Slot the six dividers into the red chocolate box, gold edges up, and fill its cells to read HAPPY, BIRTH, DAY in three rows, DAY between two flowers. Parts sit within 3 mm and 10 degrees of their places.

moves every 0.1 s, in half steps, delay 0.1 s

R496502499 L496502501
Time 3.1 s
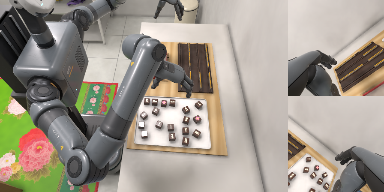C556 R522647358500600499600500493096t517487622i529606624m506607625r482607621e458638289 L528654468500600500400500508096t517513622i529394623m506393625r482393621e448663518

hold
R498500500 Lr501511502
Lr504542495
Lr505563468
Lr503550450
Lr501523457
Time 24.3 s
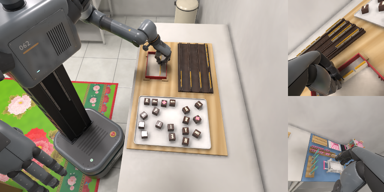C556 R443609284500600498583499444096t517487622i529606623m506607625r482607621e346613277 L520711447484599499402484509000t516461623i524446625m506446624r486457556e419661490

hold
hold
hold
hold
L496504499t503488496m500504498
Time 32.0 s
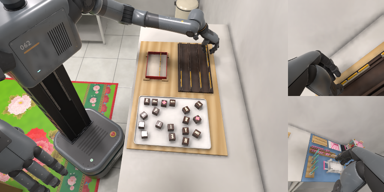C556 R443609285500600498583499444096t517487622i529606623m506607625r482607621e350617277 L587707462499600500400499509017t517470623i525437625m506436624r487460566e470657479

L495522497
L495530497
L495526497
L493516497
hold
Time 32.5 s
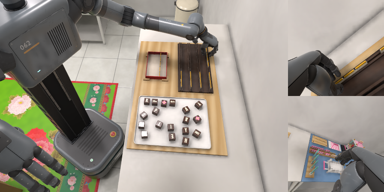C556 R444609285500600498583499444096t517487622i529606623m506607625r482607621e350617277 L587713462499600500400499509017t517470623i525437625m506436624r487460566e470658477

hold
hold
hold
L496500499
hold
Lt500496500i500505500m500505500
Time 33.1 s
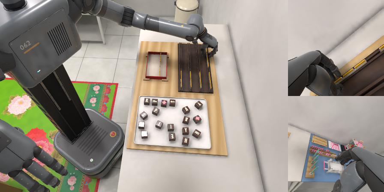C556 R443609285500600498583499444096t517487622i529606623m506607625r482607621e350617277 L587714462499600500400499509017t517470623i525437625m506436624r487460566e470658477

hold
Lt500496500i499505500m500505500
Lt500496500i499506500m500505500
Li499506500m500505500
Lt500497500i499506499m500505500
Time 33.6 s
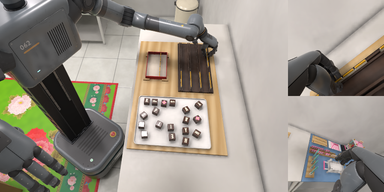C556 R443609285500600498583499444096t517487622i529606623m506607625r482607621e350617277 L587714462499600500400499509004t517464623i524444625m506443625r487460566e470658477

Lt500496500m500505500
Lt500498499m500501499
Lt501493497i500505498m500502498r500500498
Lt501488496i499507498m500504497r500500497
L491500498t501488496i499507497m500505497
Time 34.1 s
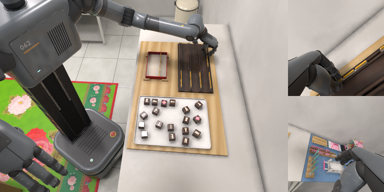C556 R443609285500600498583499444096t517487622i529606623m506607625r482607621e350617277 L587714462500600500400500509000t517462623i524446625m506446624r487460565e470658477

L491498498r500500497
L491492498t501490497i499508497r500500497
L493482497
L487468497r500500497
L478452495
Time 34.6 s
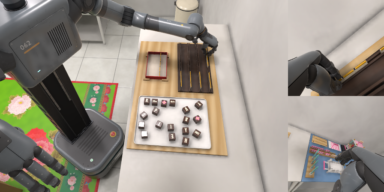C556 R444609285500600498583499444096t517487622i529606623m506607625r482607621e350617277 L587711462499600500400499509000t517462623i524447625m506446624r487460561e469658479

L455450491
L425462486r500499498
L402480483
L389492479e438508526
L382502477r500499499e431508523
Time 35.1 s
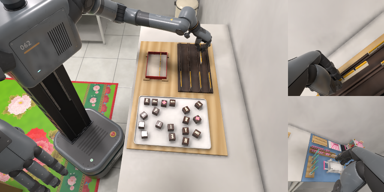C556 R443609285500600498583499444096t517487622i529606623m506607625r482607621e350617277 L567701459500600500400500509000t517462623i524447625m506446624r487459558e453659488

L383506479498500502500
L383506479
L382504477
L380506477
L382506477498502500500
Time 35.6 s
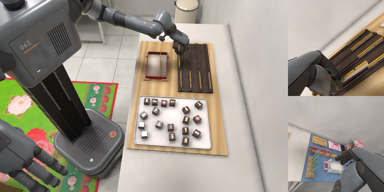C556 R444609285500600498583499444096t517487622i529606623m506607625r482607621e350617276 L539701454500600500400500508000t517462623i524447625m506446624r487458557e426660492

L385510478
L389516479
L406524482
L436530488
L464528494
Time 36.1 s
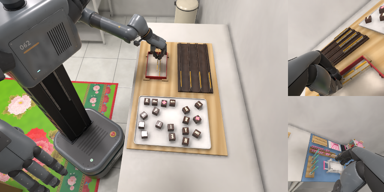C556 R443609285500600498583499444096t517487622i529606623m506607625r482607621e350617276 L512705449500600499400501509000t517462623i524447625m506446624r487458557e401656488

L483520498
L493512497498500502500
L496506499
hold
hold
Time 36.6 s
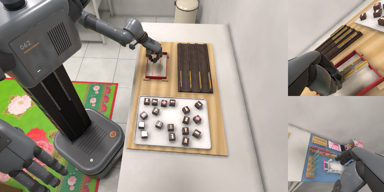C556 R444609285500600498583499444096t517487622i529606623m506607625r482607621e350617276 L510707448499600498400499509000t517462623i524447625m506446624r487458557e400656487

hold
hold
L495508497493500497500
L495512497489498496500
L494514499
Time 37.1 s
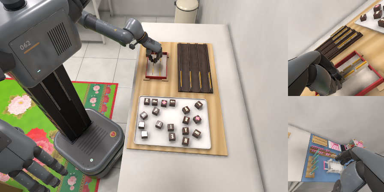C556 R444609285500600498583499444096t517487622i529606623m506607625r482607621e350617276 L510708448501600494400501508000t517462623i524447625m506446624r487458557e398656486

L494512501498500498500t502489496m500504498r500499499
L496508499
L496506499502500500500
L495508497506500499500
L495508497506500499500
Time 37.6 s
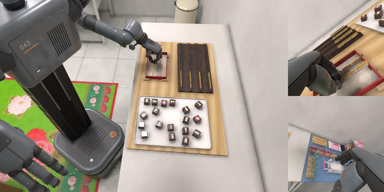C556 R444609285500600498583499444096t517487622i529606623m506607625r482607621e350617276 L510710448501600495400502508000t517461623i524447625m506446624r486457556e398656486

L495508497
hold
L494506499
hold
hold
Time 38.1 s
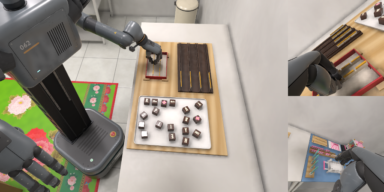C556 R443609285500600498583499444096t517487622i529606623m506607625r482607621e350617276 L510711448502600496400502508000t517461623i524447625m506446624r486457556e398657485

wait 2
L493502497
L493504497
hold
L494504499
hold
L496506499
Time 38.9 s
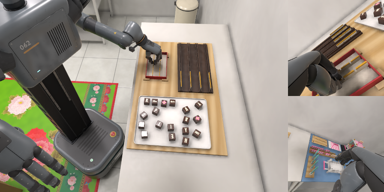C556 R443609285500600498583499444096t517487622i529606623m506607625r482607621e350617276 L510711448502600496400502508000t517461623i524447625m506446624r486457556e397657485

L496510499
L495512497
L495512497
L495512497
L496512499
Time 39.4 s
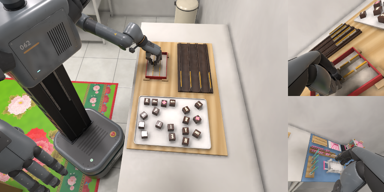C556 R443609285500600498583499444096t517487622i529606623m506607625r482607621e350617276 L510713448502600496400502508000t517461623i524447625m506446624r486457556e398658484

L496510499
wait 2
Lt501492498i500506498m500503499
Lt500497499i500502499m500501499
Lt500501500i500499500m500499500
L495502497t500501500i500499500m500499500
L495494497t500502500i500498500m500498500
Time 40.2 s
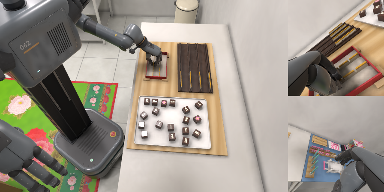C556 R443609285500600498583499444096t517487622i529606623m506607625r482607621e350617276 L510715448502600496400502508001t517463623i524446625m506445624r486457556e398658484

L497484497t500502500i500498500m500497500
L504466491t500506500i501493500m500494500r500501502e546504525
L515450482502500500500t500506500i501492500m500494500r500502506e563510525
L535452466502500502500t500504500m500495500r500503506
L555464451502500502500r500502506
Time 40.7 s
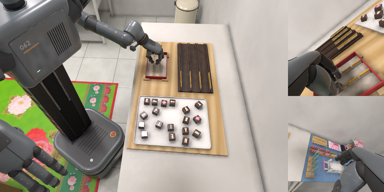C556 R443609285500600498583499444096t517487622i529606623m506607625r482607621e350617276 L513706446502600496400502508014t517469623i525438625m506439624r487459560e405659487

L567482442r500501505
L571496439502500500500
L568502438504500501500
L568502438r500500501
L567506440
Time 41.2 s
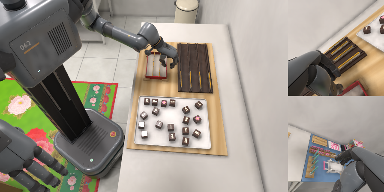C556 R443609285500600498583499444096t517487622i529606623m506607625r482607621e350617276 L535702428500600499400500508017t517470623i525436625m506437624r487460566e432670480

L560512446502500500500
L543518462
L525522476
L508518488
L497510497
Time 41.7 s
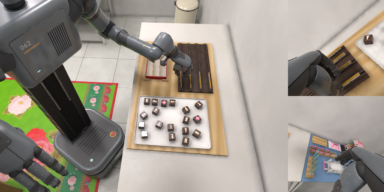C556 R444609284500600498583499444096t517487622i529606623m506607625r482607621e350617277 L546706419499600500400499508017t517470623i525436625m506437624r487460566e445673472

L494506499
hold
hold
hold
L496506499
